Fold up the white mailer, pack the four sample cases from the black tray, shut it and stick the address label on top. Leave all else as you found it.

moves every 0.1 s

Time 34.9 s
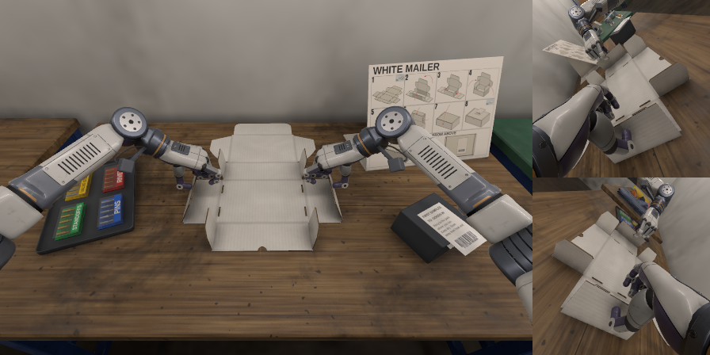C545 R537623365485599501401485502028t519516607i516574608m506544574r490541566l479539560e604590296 L459623364516599500401516495029t519485607i517426607m506457574r490460566l479461560e391583294 E500545

R514496499500500499500t499500500 L486496499500500501500
R528492500500500498500 L472492500500500502500t500499500
R539490501500500496500t501502499e517486494 L461491500500500504500e485487492
R540493501500500494500t501502499e516485495 L460493499500500506500t500497499e486486492
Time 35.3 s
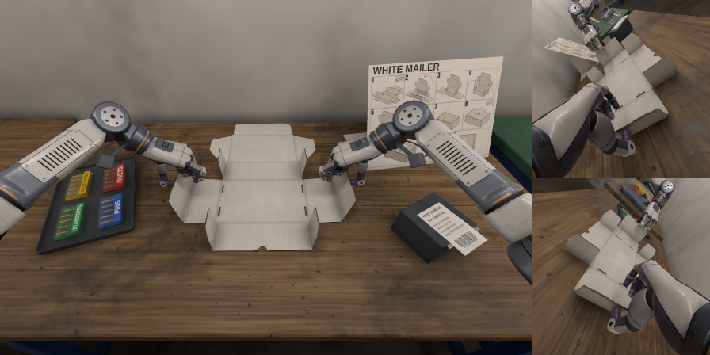C545 R549620365489599501401489502027t519516607i516574608m506544574r490541566l479539560e608588294 L447621364512599501401512495028t519484607i517426607m506457574r490460566l479461560e388581292 E500545

R527496500t500503499 L473496500t499497499
R511499500t498502500 L489499500t498497499
hold
Rt498501500
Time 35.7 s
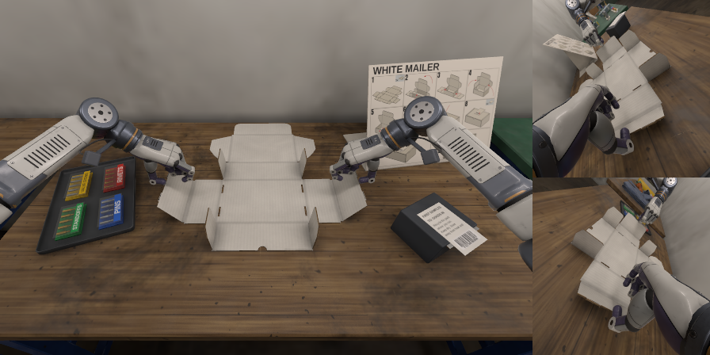C545 R554620365491600501400491502025t517519607i516574608m506544574r490541566l479539560e611585293 L442620364509600500401509495025t517481606i517426607m506457574r490460566l479461560e385578290 E500545

L500500500
Lt500500501i500499502
Lt501504508i500493510m500499511r500501505l500500501
Lt501514516i501481517m498486535r499499525l501503513
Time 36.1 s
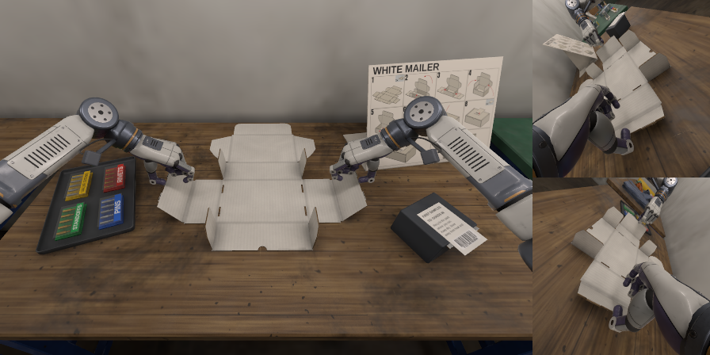C545 R554620365491600501400491502025t517519606i516574608m506544574r490541566l479539560e611585293 L442620364509600500401509495030t517483611i516421614m506457580r490461569l479461561e385578290 E500545

Lt501524516i502475514m498463547r496473550l499491537
Lt498526508i504481507m498442538r497442550l494459547
Lt499518501i504491501m500456517r498441530l492437530
Lt498508499i503495499m500474502r500457506
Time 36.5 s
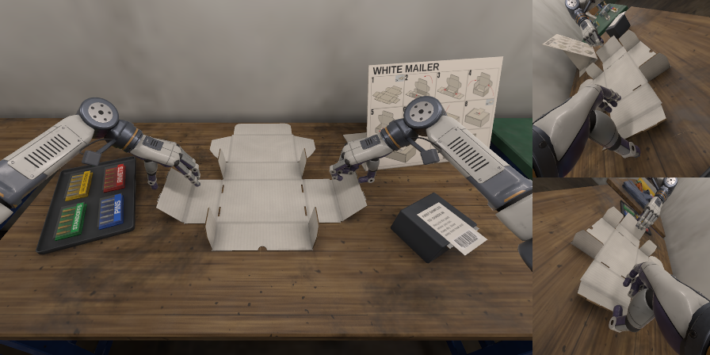C545 R554620365491600501400491502025t517519606i516574608m506544574r490541566l479539560e611585293 L442620364509600500401509495093t516509623i520398625m504406626r487412624l474427610e385578290 E500545

Lt499503499m500488499l499473495
Lt499501500m500492500r500491498l500489495
Ll500493497
Rt500499502i500503504m500500502r500499500
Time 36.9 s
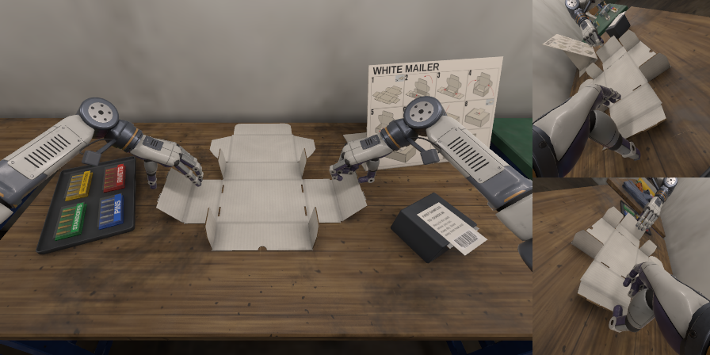C545 R554620365491600501400491502025t517519606i516574608m506544574r490541566l479539560e611585293 L442620364509600500401509495096t515512623i521394624m504394625r487393622l472397603e385578290 E500545

Rt502493511i500511513m500501517r500497508l501498503
Rt501482517i501523517m498520540r499506534l501499521
Rt498473514i503524512m498545547r496538554l498517543 Ll500500501
Rt499476506i505518503m498555533r498563545l493553543
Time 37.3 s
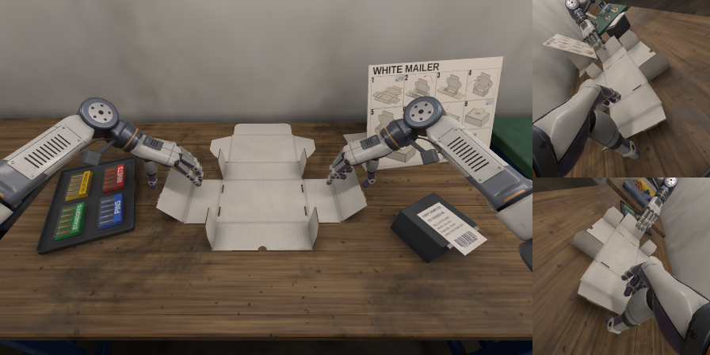C545 R554620365491600501400491502073t516497624i518600625m504571621r489557613l479544594e611585293 L442620364509600500401509495096t515512623i521394624m504394625r487393621l472395602e385578290 E500545

Rt499485500m500543512r499560522l491563522
Rt499494499i502504499m500524501r500530503l495544502
Rm500511499r500513498l500519494 Ll500498499
Rl501508496
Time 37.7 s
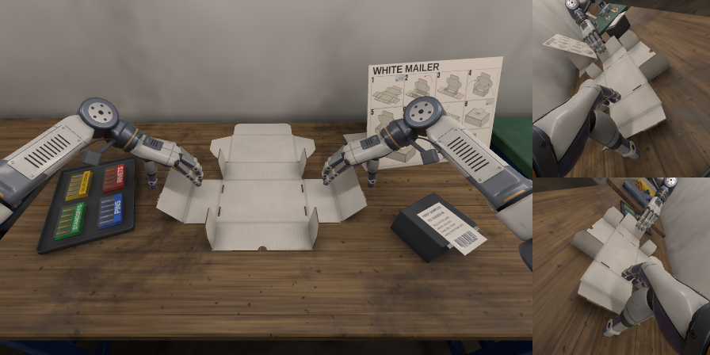C545 R554620365491600501400491502096t515488623i521606624m504606625r488604622l472600605e611585293 L442620364509600500401509495096t515512623i521394624m504394625r487393621l472397603e385578290 E500545

hold
R502502500500500503500t500510501i500484501m500489500r500490500l500490504 L497503500500500497500t500490501i500515501m500511500r500511500l500509505
R506507500500500509500t500512501i500483501m500488500r500488500l500491504 L492507500501500491500t500489501i500516501m500512500r500513500l500509505
R505511500500500513500t500515501i500486501m500488500r500488500l500492504 L493510500501500487500t500486501i500514501m500512500r500512500l500509504
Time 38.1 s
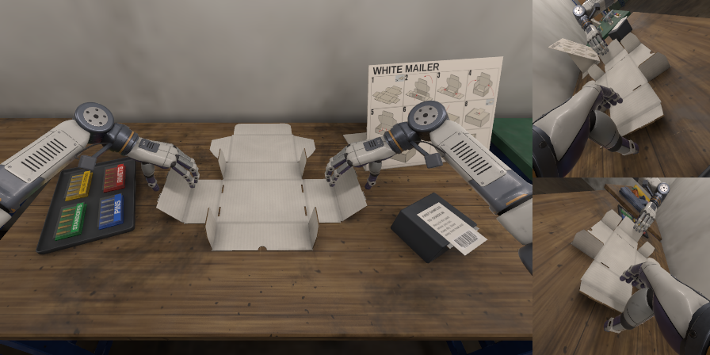C545 R555622365484599501401484502081t515498624i521591625m504596625r488596622l472594607e611587292 L440622364517599501402517496082t515503624i521409625m504404625r487404621l472404606e385580289 E500545

R496510500500500513500t500513500i500488500m500488500r500489500l500492502 L503510500500500487500t500488500i500512500m500512500r500512500l501509503
R488507500500500511500t500513500i500494500m500488500r500488500l500489502 L512507500500500489500t500487500i500511500m500512500r500513500l501512502
R486504500500500509500t500506500i500495500m500488500r500488500l500491501 L514504500500500491500t500488500i500504500m500512500r500512500l500505501
R487502499500500507500t500505500i500496500m500495500r500495500l500495500 L512502500501500493500t500495500i500504500m500505500r500505500
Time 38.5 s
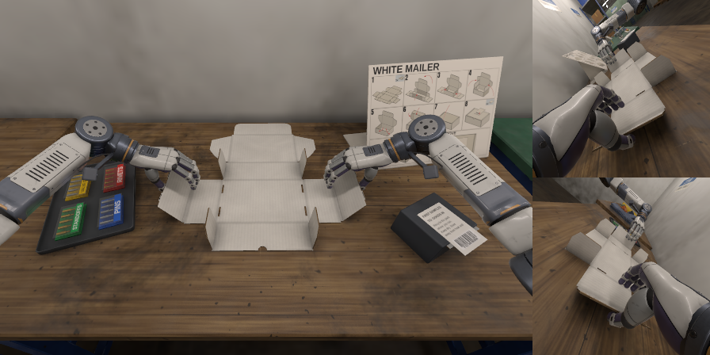C545 R550624365469595501405469502058t515510624i521583625m504582625r488582622l472583609e610592291 L445624364531595501405531496056t515489624i521418625m504418625r487418621l473415610e386585288 E500545

R488501499500500505500t500499500i500499500m500499500r500495500l500497500 L511502500500500496500t500501500i500501500m500501500r500505500l499503499
R489498499t500509500i500496500m501500500l500497500 L511498500500500498500t500495500i500505500m500500499r500505500l500506500
R489490500t501520497i500491499m500496499r500497500 L511489500t501484498i500509499m500503499
R487481500501500499500t502532494i500485498m500493499 L513482500500500501500t501473496i500513498m500506499
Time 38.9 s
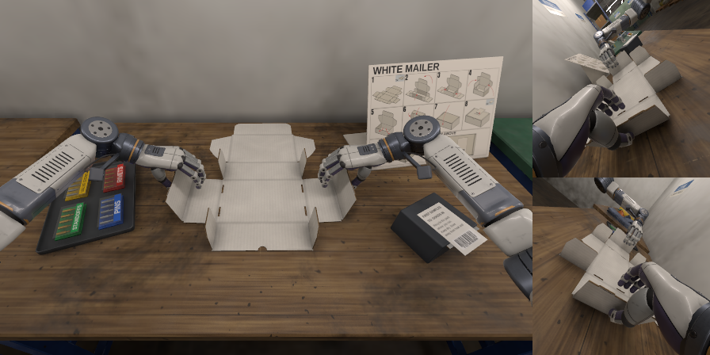C545 R546622365466594501406466502042t516520624i521576625m504580625r488579622l472580609e609593291 L450622364534594501406534496044t516481624i521426625m504419624r487423622l473420610e387586288 E500545

R483477500t502523495i500489498m500495499 L516477500t501480497i500509499m500504500
R479475500500500498500t499488502i500507501m500501501r500501500l500502500 L521475500500500501500t499509501i500493501m500500501r500497500l500498500e502489508
R474476500t498476504 L526476500500500501500t499519502e504488510
R470478500500500498500t498474503 L531478500500500502500t499521502
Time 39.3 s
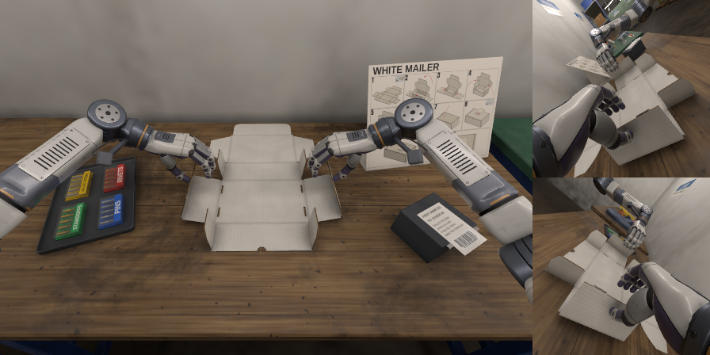C545 R537612365469595501405469502050t515514625i521578625m504579625r488579622l472582609e607590294 L459612364532595501405532496050t515486625i521422626m504421625r487421621l473419610e388582291 E500545

R466483499500500498500t499485500r500501500 L534482500500500502500t500512500
R465487500500500498500 L535487500500500502500
R466492500t501500500e486495513 L534492500500500502500t500499500
R469496500500500499500t501504500 L531496501t500494500
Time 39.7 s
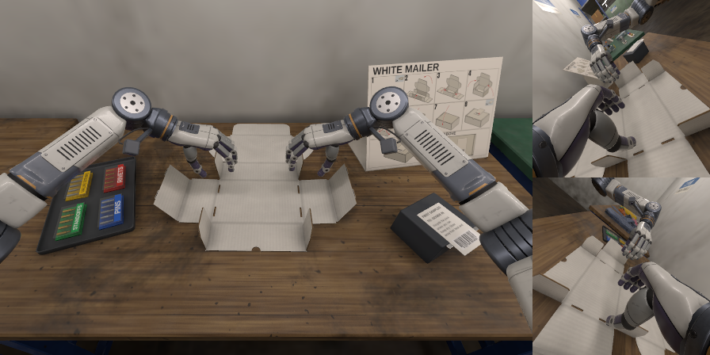C545 R524607365471596501404471502061t514504624i521580625m504579625r488580622l472582609e601588300 L471607364529596501404529496058t515494624i521421626m504421625r487420621l473419610e393581297 E500545

R474500500500500499500t501508500 L526500500500500501500t500493500
R481501500500500499500t500509500 L519502500t500494500
R490502500 L510502500t500496500
R503500500 L497500500
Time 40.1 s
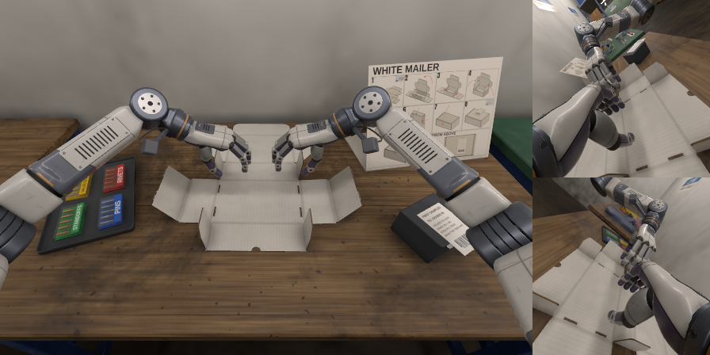C545 R516608365472596501404472502051t515513625i521580625m504579625r488580622l472582609e597588302 L479608364528596501404528496051t515487625i521421626m504421625r487420621l473419610e397581300 E500545

R520498500 L479497500
R536497500500500502500 L463497500500500499500e481495487
R548502500 L453502500500500498500
R552507500 L449508500500500499500
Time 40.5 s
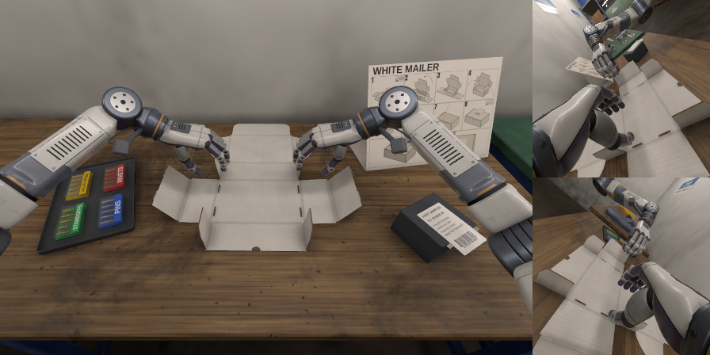C545 R531608365471596501404471502051t515514625i521580625m504579625r488580622l472582609e603588299 L464608364530596502405530496050t515486625i521421626m504421625r487420621l473419610e391580295 E500545

R553512501500500496500 L448512500500500504500
R543504501500500492500 L457504500500500508500
R521485500500500489500e509479503 L478485500499500511500
R502469500500500488500 L497470500499500512500
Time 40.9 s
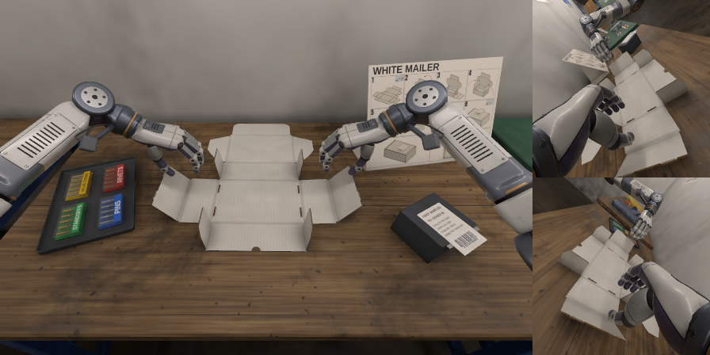C545 R545606365481598501402481502051t515514625i521580625m504579625r488580622l472582609e610584295 L450606364519598501402519495050t515486625i521421626m504421625r487420621l473419610e386577291 E500545

R492466500499500487500 L508466500499500513500
R491475500499500489500 L509475500500500511500
R494487500 L506487500500500506500
L502497500
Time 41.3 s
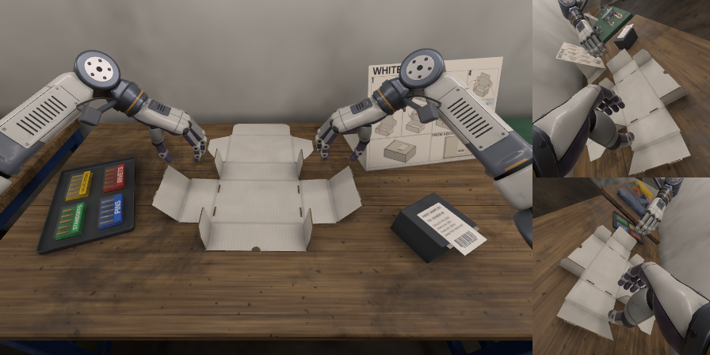C545 R543597365493600500400493502051t515514625i521580625m504579625r488580622l472582609e607576300 L452598364507600501400507495050t515486625i521421626m504421625r487420621l473419610e388570296 E500545

hold
hold
R509505499501499507500t500504500i500495500m500495500r500495500l500495500 L489505500500501493500t500495500i500505500m500505500r500505500l500503500e493504492
R518510498501499514500t500505500l500494500 L477511500501503486500e488511485
R524517498501498518500i500495500m500495500r500495500 L468518500502503481500t500495500i500505500m500505500r500505500l500503500
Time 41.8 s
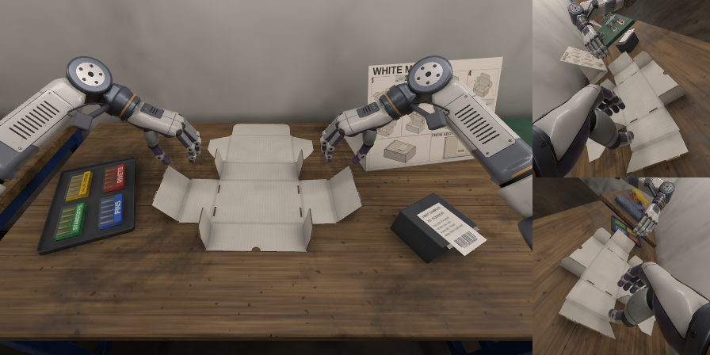C545 R546599365484599501401484501045t515516625i521576626m504576625r488576622l472578609e610579297 L448600364516599501401516497044t515483625i521425626m504424625r487424622l473421610e386572293 E500545

R524522498502498519500t500504500i500496500m500496500r500496500l500497500 L467524500502503479500t500499500i500501500m500501500r500503500l500504500
R524525498502498520500t500503500m500499500 L467527501501504479500t500492499i500505499m500502499r500502500
R525526498502498520500t501512498i500493499m500496499 L467528501501504479500t500498500i500502500m500502500
R525526497502497520500t500504499i500497499m500498499 L468528501502504480500t500493499i500505500m500503500
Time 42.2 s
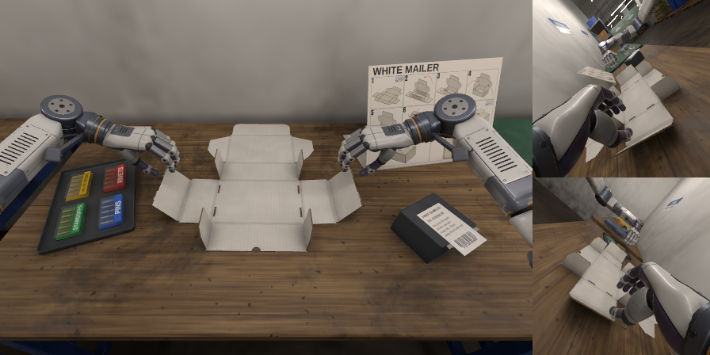C545 R555608364457590503410457498035t515522624i521571625m504573625r488573622l472575609e613589289 L436609364544590502410544503034t515477624i521429625m504427625r487427622l472425610e384582288 E500545

R524525497502497519500t500499500i500501500m500499500 L469527501502503481500t500502500i500499500m500501500
R514516498501499512500m500501501 L481517500501502488500
R505507500 L493507500
Rm500501500 L500500500500501500500
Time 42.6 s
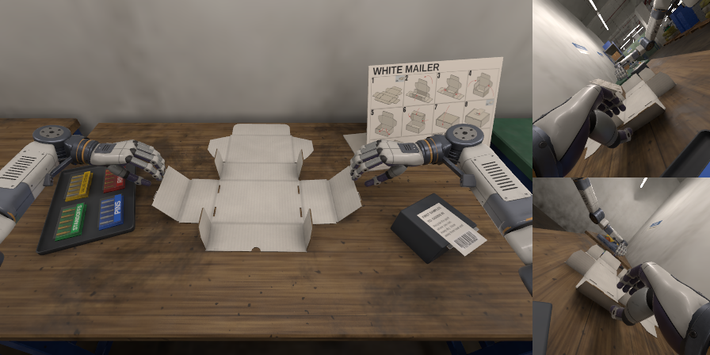C545 R561615363441581503419442495036t515521624i521572625m504572626r488572622l472575609e612594286 L428616364560580502420560506035t515478624i521428625m504428625r487427622l472425610e388587289 E500545

hold
hold
hold
R494509500t500505500i500495500m500495500r500495500l500495500 L507509500t500496500i500504500m500504500r500505500l500504500
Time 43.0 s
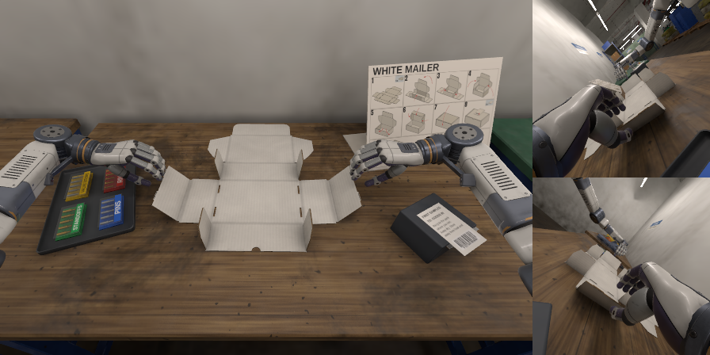C545 R561615363442581503419442495036t515521624i521572625m504572625r488572622l472575609e612594287 L428616364560580502420560507036t515479624i521428625m504428625r487427622l472425610e388587289 E500545

R489516500500499500500 L513517500
R490514500t500505500i500495500m500495500r500495500l501494500 L517523500t500496500i500504500m500504500r500505500
R495506501t500504500i500495500m500495500r500495500l501495500 L515521501t500497500i500504500m500504500r500505500l500504500e505507501
R493509501t500504500i500495500m500495500r500495500l500495500 L510513500t500497500i500504500m500504500r500505500l500505500
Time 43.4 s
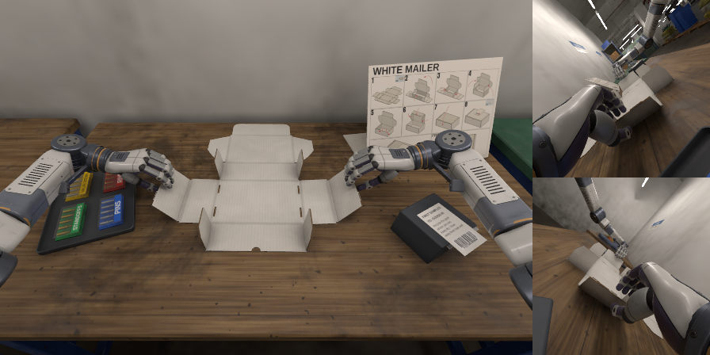C545 R558619363442581503419442495025t515527624i521566625m504567625r488567622l473569609e610596287 L434624364560580501420560507027t515474624i521433625m504433625r487433622l472429610e391590289 E500545

R489515500t500504500i500495500m500495500r500495500l500495500 Lt500497500i500504500m500504500r500505500
R490513500t500504500i500495500m500495500r500495500l500495500 Lt500496500i500504500m500504500r500505500l500506500
Rt500504500i500495500m500495500r500495500l500495500 Li500504500m500504500r500505500l500506500
Rt500504500i500495500m500495500r500495500l500495500 Lt500496500i500504500m500504500r500505500l500506500
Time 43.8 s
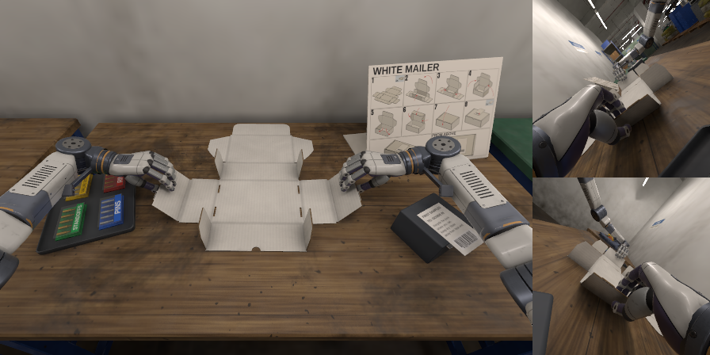C545 R554624363442581503419442495014t515531624i521560626m504560625r488560622l472563609e608598287 L435625364560580502420560507018t515470624i521438625m504438625r487439622l472436610e391590290 E500545

Rt500504500i500495500m500495500r500494500l500495500 Lt500496500i500504500m500504500r500505500l500506500
Rt500504500i500494500m500495500r500494500l500495500 Lt500496500i500504500m500504500r500505500l500506500
Rt500505500i500494500m500495500r500494500l500495500 Lt500496500i500504500m500504500r500505500l500506500
Rt499505500i500495500m500495500l500495500 Lt500496500i500505500m500504500r500505500l501506499
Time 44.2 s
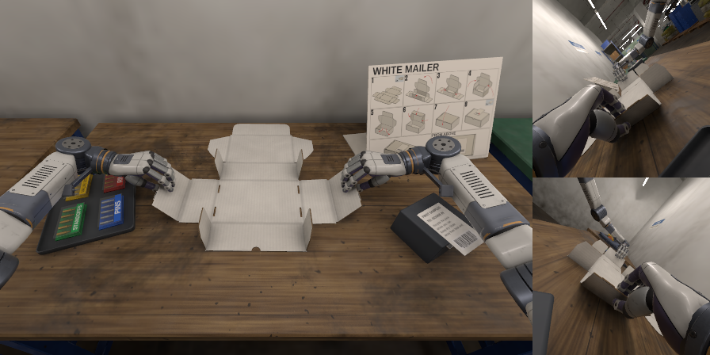C545 R554624363442581503419442494004t516535624i521555626m504555626r488554622l472557609e608598287 L435625364560580502420560507010t515467624i521442625m504442625r487444622l472443610e391590290 E500545

Rt499505500 Lt500496500i500505500m500504500r500504500
Rt500505498i500496498m500499499r500495500l500494500 Lt500496500i500505500m500504500
Rt502516494i500490496m500497498 L501499500500500501500t499496500i500504500m500504500
Rt503526488i499486493m500494496r501495498 L505491500500500508500t500496499i500503499m500500499r500503500l500502500
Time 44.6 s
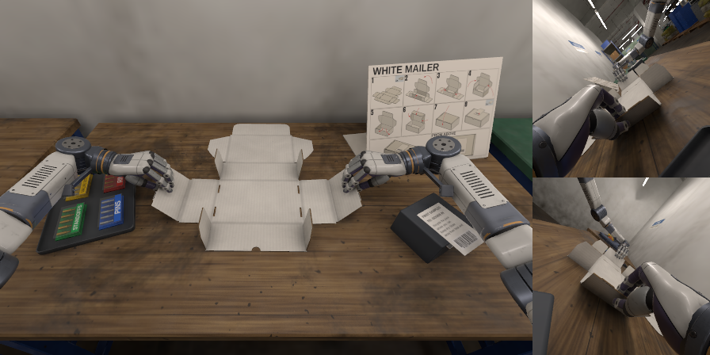C545 R555624363442581503419442494000t515537625i521552626m504552625r487550623l472550609e608598287 L435625364560580502420559507001t515463625i521447626m504447625r487449622l473447609e391590290 E500545

R499498500500500498500t503528487i499485493r501495497l501499500 L510482500500500516500t501485494i499507496m500502498
R492487500499500489500t503528487i498484493m501493497r501494497e508486503 L514476500500500520500t503475489i499512494m500504497
R484476500499500478500m501494497r501495498 L516476500499500520500t503473487i499514493m500506497r501505498
R477470501499500472500r501496498 L518478500499500520500t503475488r502507497
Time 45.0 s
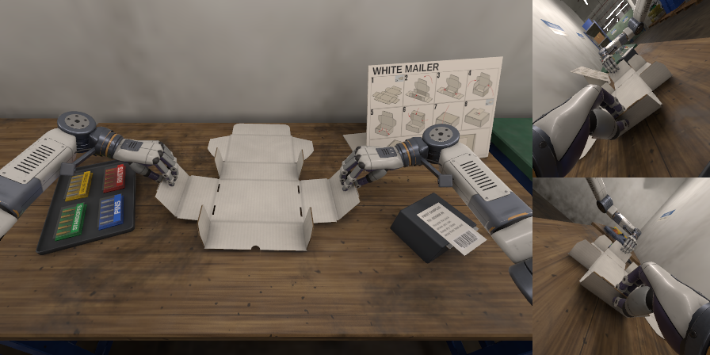C545 R552619363455589502411455495000t517539624i523551626m504551625r487549622l472549609e610593289 L439617364538593501408538507000t516460624i522448625m504448624r487449623l473449609e386583290 E500545

R474472501499501472500r501495497 L519480500500500519500
R475476501499501476500l501498499 L520482500500500518500l500501500
R478481500499501482500 L520483500500499516500i497514494
R479484500499500485500 L522484500500499515500m501505498
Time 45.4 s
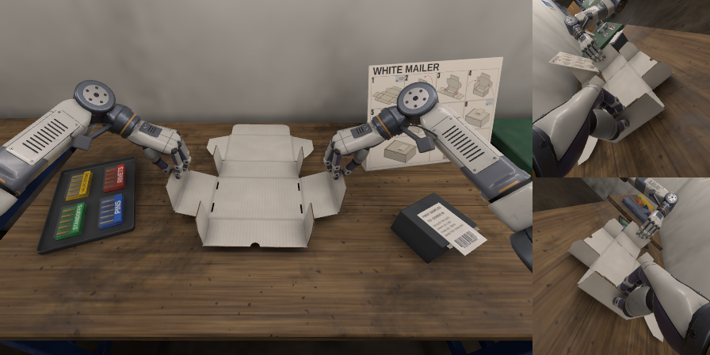C545 R544610364488599501401488496000t516538624i521551625m504551625r487550622l472550610e608583297 L446610364512599500401512506000t516461624i522448625m504448624r487450623l472448609e388576294 E500545

R478486500500500485500 L523485500500500515500e511481515
R476487501500501485500 L525487500500500515500i499512494l502503499
R474489501500501485500 L526489499499499515500
R471491501499500487500 L529492499499499514500
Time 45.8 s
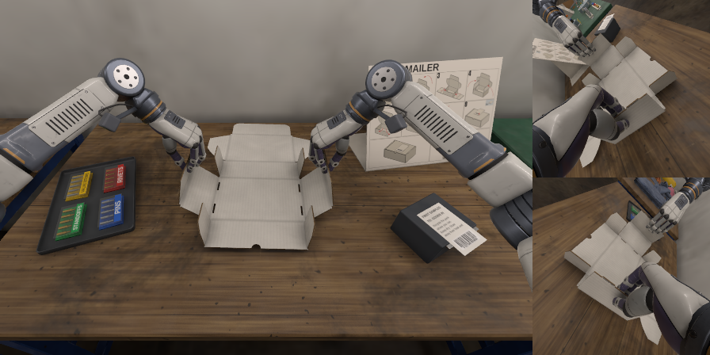C545 R535605364510599500401510495000t516538624i521550625m504551625r487550622l472550610e600576305 L454605364490600500401490506000t516461624i521449625m505449624r487450623l473448610e394569301 E500545

R468493500499500489500 L532493500499500512500
R467496500500501493500 L533495500500500507500
R470497500m500495498e480494511 L530497500500499502500
R480498500500501500500e489495506 L519499499
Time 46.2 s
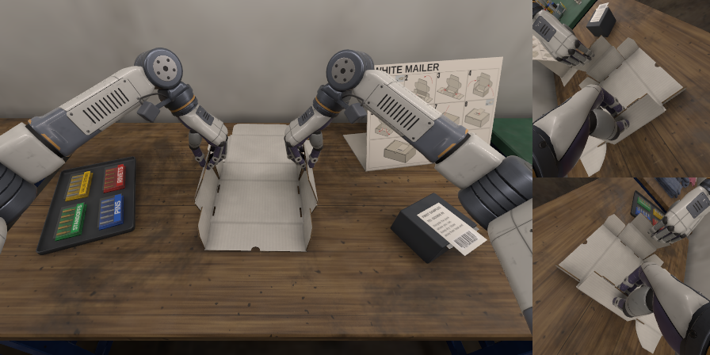C545 R523603364522598500402522495000t516538624i521551625m504551625r487550622l472550610e589572312 L466603364479598500403479507000t516461624i521448625m505449624r487450623l473448609e403565308 E500545

R494499500 L506500500
R511501500 L488501500
R525502500500501502500 L476502500500499499500
R532505500500501505500 L468504500500499495500e478504486
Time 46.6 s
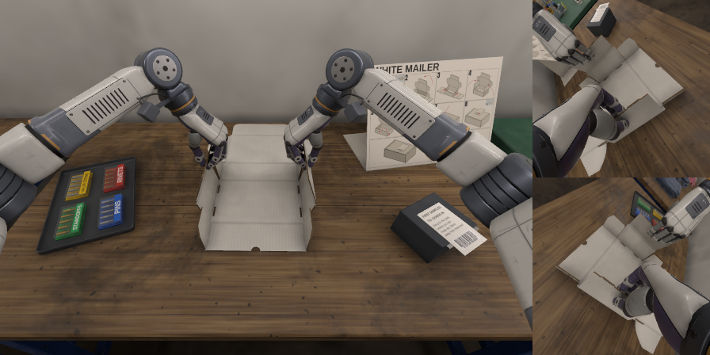C545 R524602364521598500402521495000t516538624i521551625m503551625r487550622l472550609e592572311 L465603364479598500402479507000t516461624i521448625m505449624r487450623l473449609e401566307 E500545

R533507500500501509500 L467507501500499490500e475508482
R532510499501501514500 L467510501500499486500e475512480
R532513500501501518500 L468513500500499483500e476516478
R531517500501501519500 L470516500500499481500
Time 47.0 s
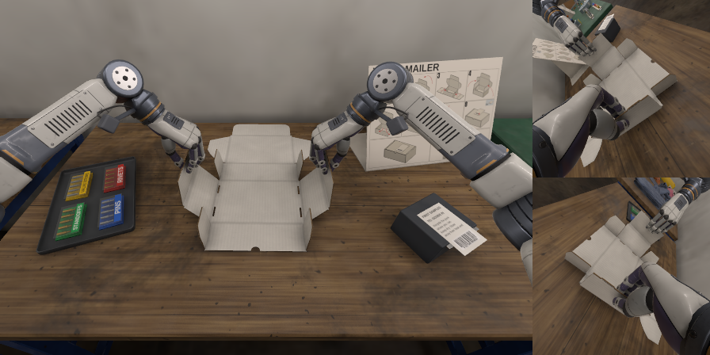C545 R538607364503600501400503495000t516538624i521551625m503551625r487549622l473549609e604578302 L451607364497600500400497506000t516461624i521448625m505449624r487450622l473450609e391571299 E500545

R527518500501501517500 L474517500500499482500
R517513500500501511500 L482513501500499489500
Lt503475489i499512495r501507496l499500500
hold
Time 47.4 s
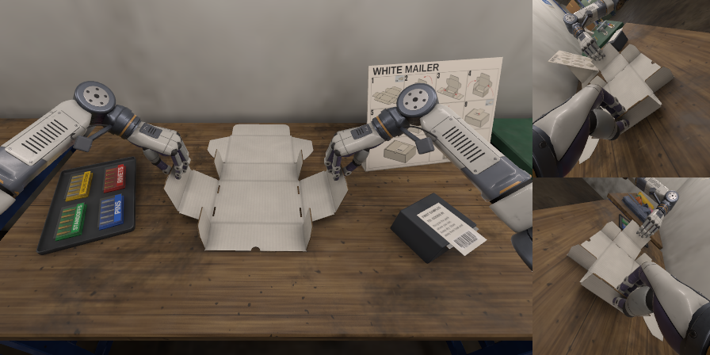C545 R545611364486599501401486496000t516538624i521551625m503551625r487549622l473548609e609584296 L444612364514599501401514506000t516461624i521448625m505449624r487450622l473450609e387576293 E500545

hold
hold
R500500500500500500500t501521491i499488495m501496498r501495498 L500500500500500500500t502481492i499509496m500503498r501505498
Rt500507498i499496499m500499500r500498499l501500500 Lt501493498i500503499m500501500r500502499
Rt500499500i500501500m500501500r500501500l500501500 Lt500501500i500499500m500499500r500499500l500499500
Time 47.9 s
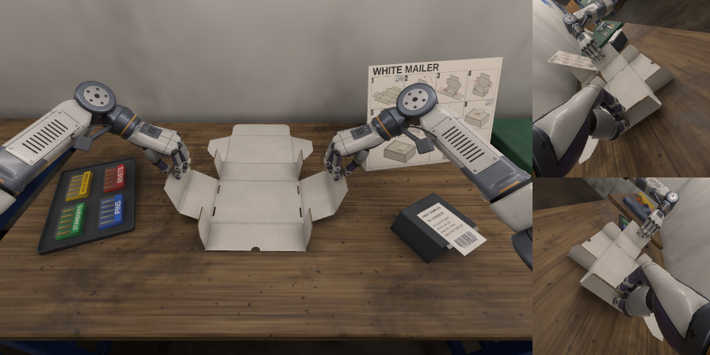C545 R545611364486599501401486496000t516537625i522551626m504551625r487549622l473548609e609584296 L444612364514599501401514506000t516462624i522448625m505448624r487450622l472450609e387576293 E500545

Rt500497500i500504500m500503500r500504500l499504501 Lt500503500i500497500m500497500r500497500l500496500
Rt500496500i500508501m500505500r500504499l499505500 Lt500504500i500495500m500495500r500495500l499495500
Rt500485499i501519500m500516500r500517500l499521501 Lt500517499i501481500m500482500r499476500l499480500
Rt500474498i500532497m500521500r499528501l499526501 Lt500522500i500479500m500477501r500474500l500473501
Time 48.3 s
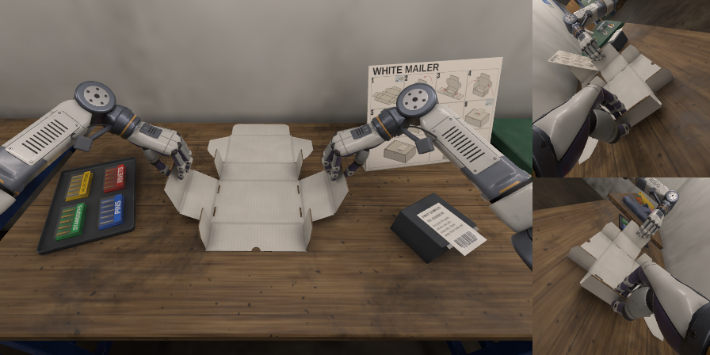C545 R545611364486599501401486496018t516528624i522561627m503561625r487560622l471561610e609584296 L444612364514599501401514506020t516472624i522436625m505437624r486436623l471438609e387576293 E500545

Rt500482500i500524498m500517500r500523500l499524500 Li499480500r501481499
Ri499513499m500514500r501513499l501514499 Li499489500m500488501r502490499l501487500
Rt499500500r501505499l502507499 Ll501495499
Rr501502500
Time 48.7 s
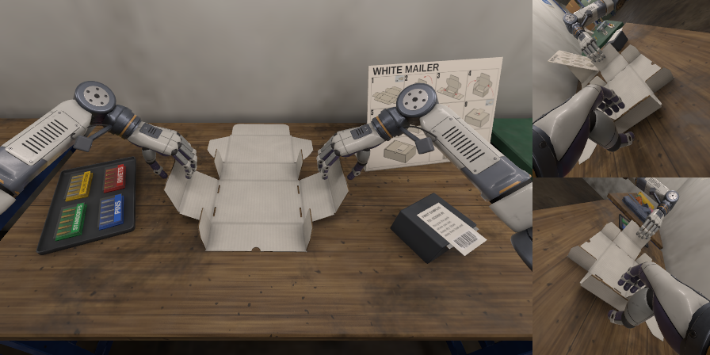C545 R545611364486599501401486496050t515514624i521580625m503578625r487579621l472581610e609584296 L444612364514599501401514506050t516486624i521421625m504421625r488421621l473419609e387576293 E500545

Rt500501500 Lr500499500
hold
L501499500
hold
R500499500
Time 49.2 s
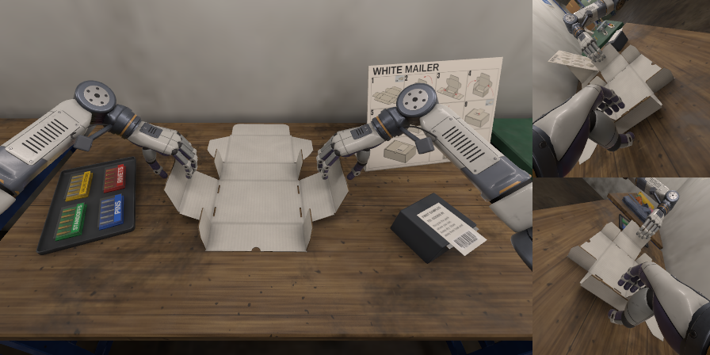C545 R545611364486599501401486496050t515514624i521579625m503579625r488580622l473582609e609584296 L445611364514599501401514506051t516486624i521421625m504421625r488420621l473418609e387576293 E500545

hold
R500499500 L500499500
hold
R500499500
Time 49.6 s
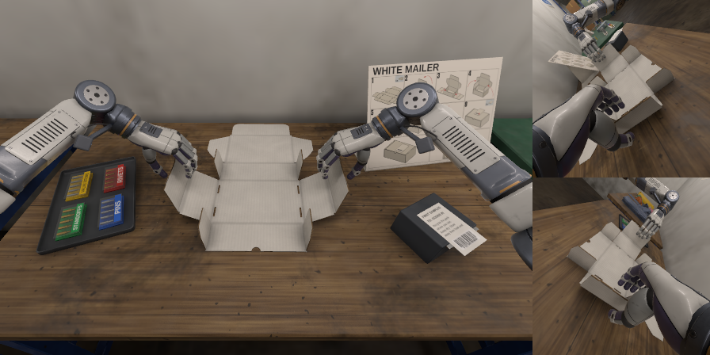C545 R545611364486599501401486496050t515514624i521579625m503579625r488580622l473582609e609583296 L445611364514599501401514506051t516486624i521421625m504421625r488420621l473418609e387576293 E500545

R500498500 L500498500
R497492500500501499500 L503492500499499501500
R494484500499503498500 L506485500499497502500
R492479500499504497500 L508479500500496503500
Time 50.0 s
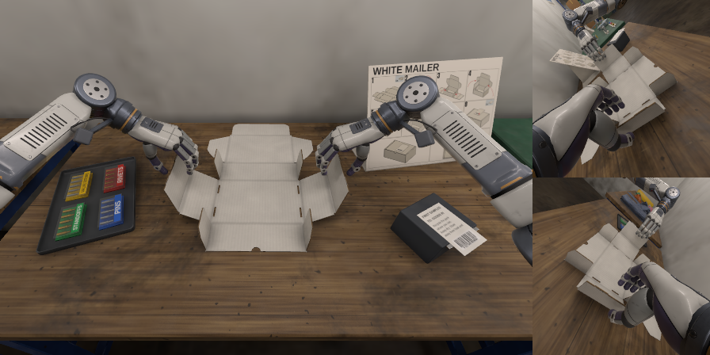C545 R543607364488599501401488499050t515514624i521579625m503579625r488580622l473582609e609582297 L446607364512599500401512503051t516486624i521421625m504421625r488420621l473418609e387574294 E500545

R492478501500504496500 L508478500500496504500
R491478501500504496500 L508477500499496503500
R492479500499504497500 L508479501499496503500
R495486500 L505486501
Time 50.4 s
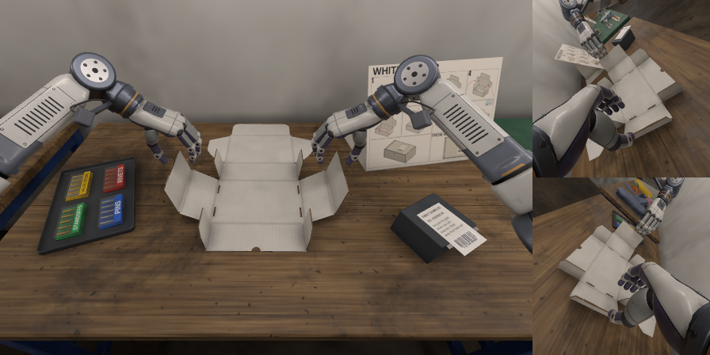C545 R541599364493600501400493504050t515514624i521579625m503579625r488580622l473582609e607578300 L449599364508600500400508498051t516486624i521421625m504421625r488420621l473418609e388570296 E500545

hold
hold
hold
R494502487508499499500t500505500i500495500m501495500r500495500l500496500 L508503517501501501500t499495500i500505500m500505500r500505500l500505500
